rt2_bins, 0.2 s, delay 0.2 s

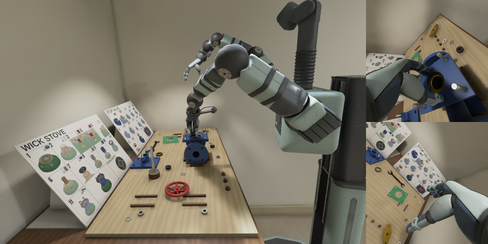R 563 -285 400, 0 -1 -100, 97 22 -1, 81, tips 13 -10 103, 18 89 104, 3 90 105, -11 90 102. L 496 -12 139, -2 1 -100, -50 86 2, 60, tips 12 -3 105, 20 -76 106, 6 -76 105, -8 -34 55. Base. Camera 260 821 417, 32 -91 -24, -95 -32 -6

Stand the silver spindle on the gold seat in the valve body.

0 128 128 128 128 128 128 0 128 128 128 128 128 128 128 128 128 128 128 128 134 139 144 128 128 128 141 128 122 128 128 134 128 128 133 128 128 128 128 128 128 128
